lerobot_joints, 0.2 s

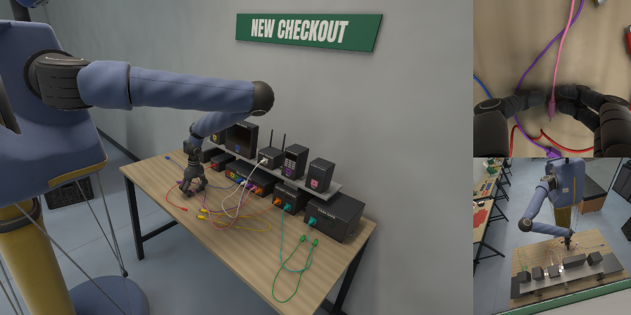R joints 88 35 -126 118 -57 -19 -4, 561 -172 3, 0 0 -100, -99 14 0, 20, tips 0 -22 159, 15 20 160, -15 20 160. Torso joints 830. Base. Camera -145 -1050 787, 68 58 -45, 67 -74 6
{"j1.pos": 87.6, "j2.pos": 34.7, "j3.pos": -126.1, "j4.pos": 117.6, "j5.pos": -56.9, "j6.pos": -18.6, "j7.pos": -3.7, "grip.pos": 13, "thumb_x.pos": 0.0, "thumb_y.pos": -22.1, "thumb_z.pos": 158.7, "index_x.pos": 15.2, "index_y.pos": 19.8, "index_z.pos": 160.3, "middle_x.pos": -15.2, "middle_y.pos": 20.5, "middle_z.pos": 160.3, "t1.pos": 830.0, "forward.pos": 0.0, "left.pos": 0.0, "turn_left.pos": 0.0}

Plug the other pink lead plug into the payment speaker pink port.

{"j1.pos": 87.4, "j2.pos": 34.6, "j3.pos": -126.1, "j4.pos": 117.5, "j5.pos": -56.8, "j6.pos": -18.8, "j7.pos": -3.8, "grip.pos": 8, "thumb_x.pos": 0.0, "thumb_y.pos": -17.8, "thumb_z.pos": 156.9, "index_x.pos": 15.2, "index_y.pos": 15.2, "index_z.pos": 157.8, "middle_x.pos": -15.2, "middle_y.pos": 15.8, "middle_z.pos": 157.8, "t1.pos": 830.0, "forward.pos": 0.0, "left.pos": 0.0, "turn_left.pos": 0.0}
